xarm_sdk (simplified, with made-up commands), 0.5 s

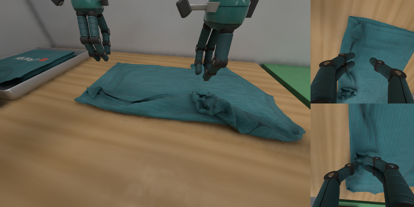R 440 -120 131, 0 -1 -100, 100 -3 0, 12, tips 0 -15 145, 12 14 146, -12 14 146. L 531 151 146, 0 0 -100, 100 0 0, 34, tips 0 26 145, 12 -25 147, -12 -25 146. Base. Head 0 42. Camera 192 0 250, 74 0 -67, 0 -100 0
right.set_servo_cartesian([440.2, -119.7, 130.6, 179.7, 0.6, 88.2])
right.set_gripper_position(79)
right.move_thumb(0.0, -15.1, 144.9)
right.move_index(11.5, 13.9, 146.4)
right.move_middle(-11.5, 13.6, 146.1)
left.set_servo_cartesian([531.1, 150.8, 146.0, 179.9, 0.2, 89.8])
left.set_gripper_position(232)
left.move_thumb(0.0, 26.3, 145.5)
left.move_index(11.5, -25.0, 146.6)
left.move_middle(-11.5, -25.5, 146.5)
base.move(0.0, 0.0, 0.0)
head.move(0.1, 42.0)

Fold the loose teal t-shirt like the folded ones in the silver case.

right.set_servo_cartesian([430.7, -127.4, 120.5, 179.7, 0.6, 86.8])
right.set_gripper_position(254)
right.move_thumb(0.0, -28.4, 144.9)
right.move_index(11.5, 27.2, 146.4)
right.move_middle(-11.5, 26.9, 146.1)
left.set_servo_cartesian([531.2, 150.5, 145.8, 179.9, 0.4, 89.8])
left.set_gripper_position(230)
left.move_thumb(0.0, 26.2, 145.5)
left.move_index(11.5, -24.9, 146.7)
left.move_middle(-11.5, -25.1, 146.4)
base.move(0.1, 0.2, 0.0)
